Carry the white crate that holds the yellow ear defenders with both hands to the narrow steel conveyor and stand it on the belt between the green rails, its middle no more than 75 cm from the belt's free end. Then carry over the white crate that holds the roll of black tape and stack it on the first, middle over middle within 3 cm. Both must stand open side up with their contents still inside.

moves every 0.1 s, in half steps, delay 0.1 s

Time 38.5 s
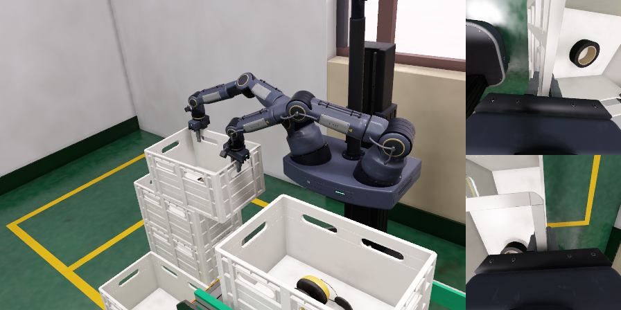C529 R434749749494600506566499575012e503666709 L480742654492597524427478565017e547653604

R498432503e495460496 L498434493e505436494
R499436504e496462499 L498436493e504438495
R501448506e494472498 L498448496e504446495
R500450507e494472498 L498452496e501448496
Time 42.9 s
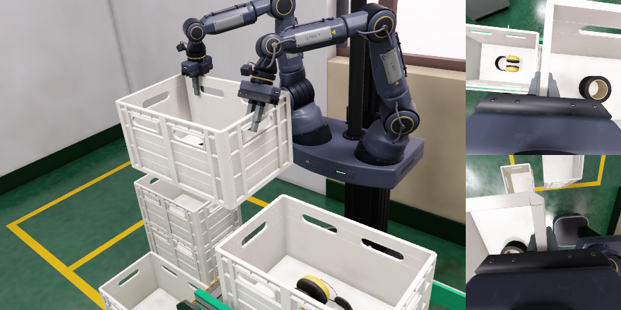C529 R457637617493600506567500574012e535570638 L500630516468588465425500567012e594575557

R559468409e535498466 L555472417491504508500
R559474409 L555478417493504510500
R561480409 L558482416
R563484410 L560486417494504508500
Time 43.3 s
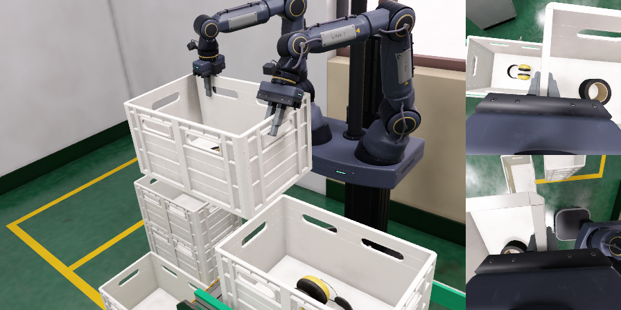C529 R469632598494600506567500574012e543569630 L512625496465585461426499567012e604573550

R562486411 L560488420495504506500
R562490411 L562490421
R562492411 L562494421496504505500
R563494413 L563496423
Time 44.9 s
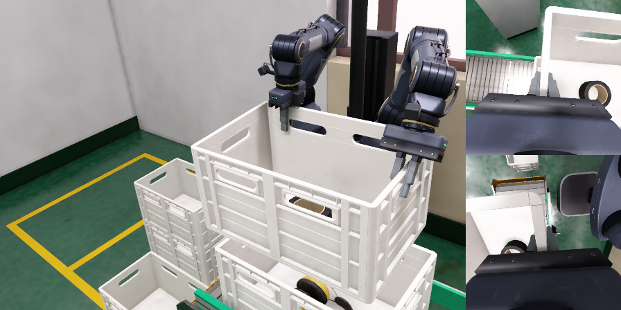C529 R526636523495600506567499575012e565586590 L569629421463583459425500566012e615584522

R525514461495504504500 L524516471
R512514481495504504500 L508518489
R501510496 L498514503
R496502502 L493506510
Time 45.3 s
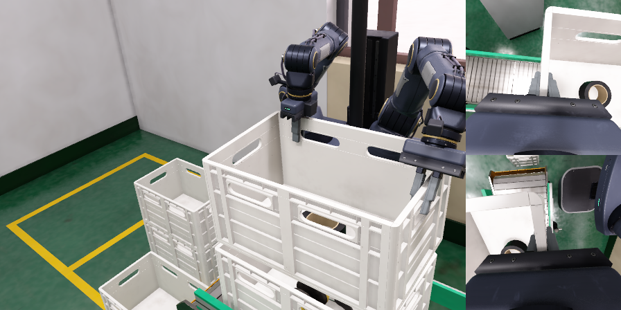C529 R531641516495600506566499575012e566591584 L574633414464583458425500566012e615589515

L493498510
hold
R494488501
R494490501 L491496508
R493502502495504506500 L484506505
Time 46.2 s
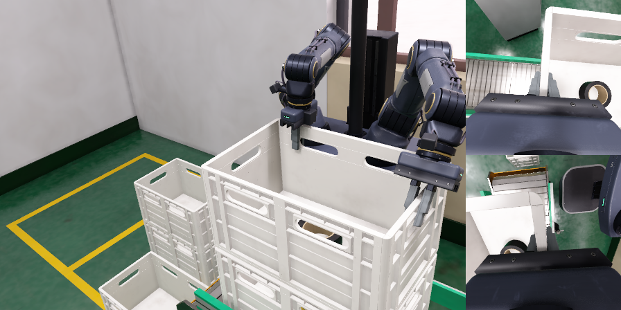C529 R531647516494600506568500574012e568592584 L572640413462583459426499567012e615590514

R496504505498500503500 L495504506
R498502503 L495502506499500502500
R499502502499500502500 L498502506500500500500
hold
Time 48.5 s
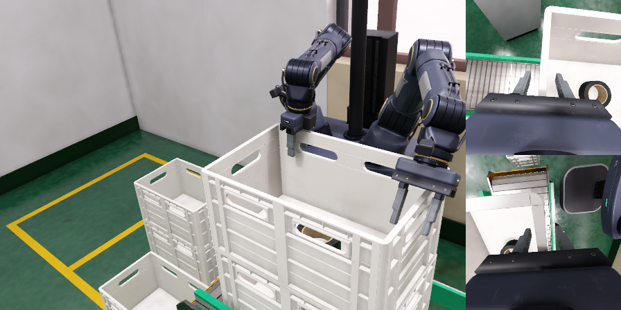C529 R530650516494600505568500574050e569592584 L571642413461582458426500568050e615590514

R499496504 L500496503
R498482506498500499500 L499484502499500502500
R494464508496500495500 L499472502496500502500
R490446513495500494500 L499456504494500505500
R489432514493500492500 L498442503491500508500
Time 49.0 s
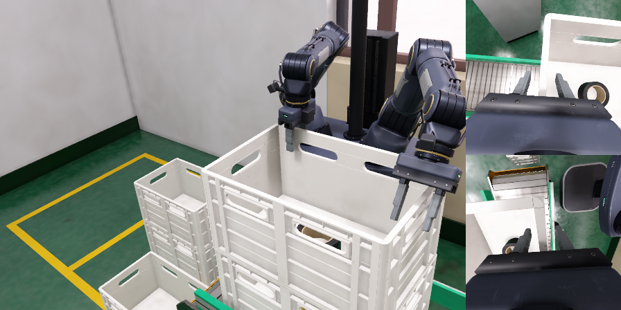C529 R529644517496600504568500574050e567591585 L571639413460581457426500568050e615590514

R488418516492500491500 L499432502491500508500
R487412518490500490523 L498426503491500508523
R488412523492500491500 L498420516491500508500
R494416528495500494540 L501418528492500507540
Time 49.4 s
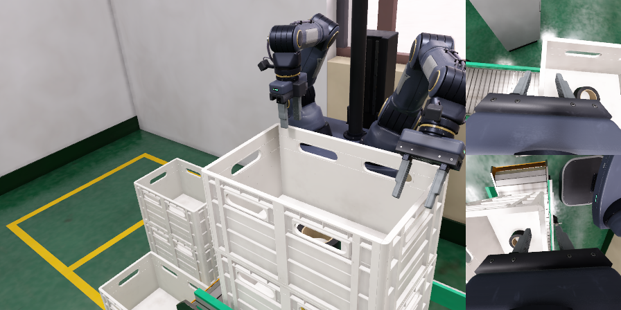C529 R527626520503600497568500574051e560585590 L570624413455575452426499568050e617587517

R501434528498500496540e487492510 L505428534496500502540
R506454525498500499537 L505444534500500500540
R506470519500500500500 L502460527500500500537
R502480514 L502474521
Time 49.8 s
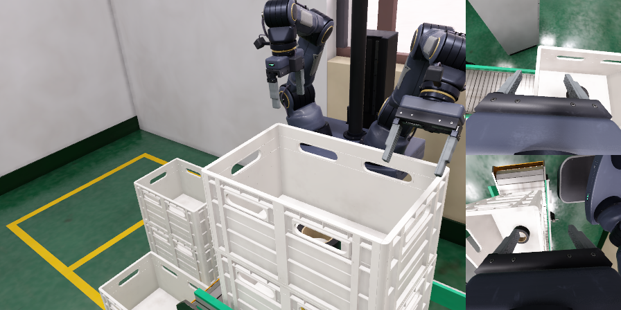C529 R527613525505600495568500574109e557582594 L571610420454573450426500568095e620583523

R501490508 L500488513
hold
hold
hold
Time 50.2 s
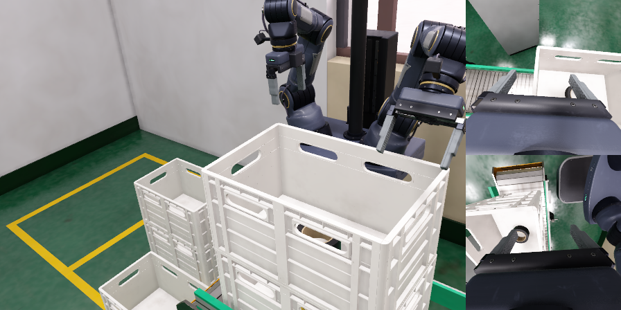C529 R527612526505600495568500574110e557582594 L571608421454573450426500567110e620582525

hold
hold
R498500506 L498496506
R497500508 L497496508
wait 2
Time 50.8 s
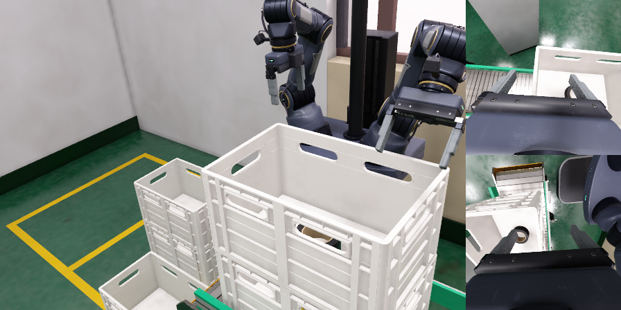C529 R527612526505600495568500574110e557581595 L571607422454573450426500568110e620582525

hold
hold
hold
hold
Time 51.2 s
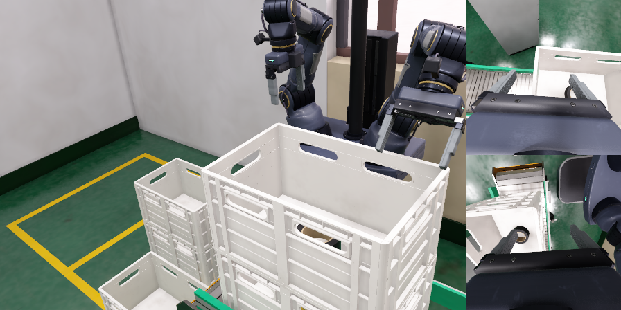C529 R527612526505600495568500574110e557581595 L571607422454573450426500568110e620582525

hold
hold
hold
hold
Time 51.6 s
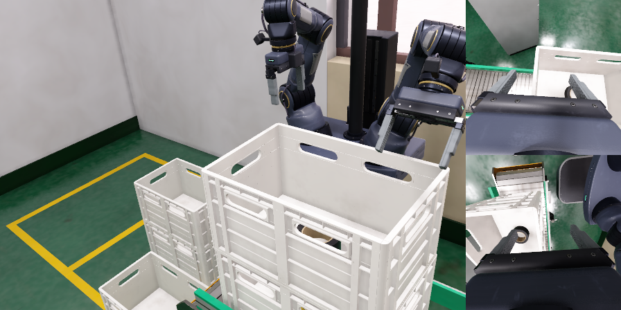C529 R527612526505600495568500574110e557581595 L571607422454573450426500568110e620582525

done
